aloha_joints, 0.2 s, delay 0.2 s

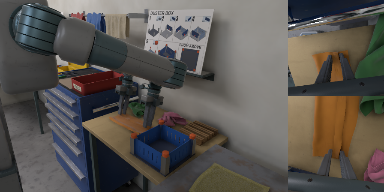R joints 69 12 -98 75 85 -80 -33, 565 -25 873, -24 -3 -97, 96 12 -24, 24. L joints 62 36 -89 92 -101 82 -26, 530 192 873, -24 -3 -97, 96 12 -24, 24. Torso joints 877. Base. Camera -32 -847 1428, 54 77 -36, 82 -57 1
[1.082, 0.620, -1.545, 1.605, -1.761, 1.431, -0.458, 0.19, 1.207, 0.210, -1.718, 1.302, 1.480, -1.401, -0.577, 0.19, 0.877, 0.000, 0.000, 0.000]

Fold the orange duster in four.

[1.085, 0.613, -1.543, 1.583, -1.757, 1.433, -0.474, 0.19, 1.207, 0.202, -1.714, 1.274, 1.484, -1.403, -0.596, 0.19, 0.877, 0.000, 0.000, 0.000]
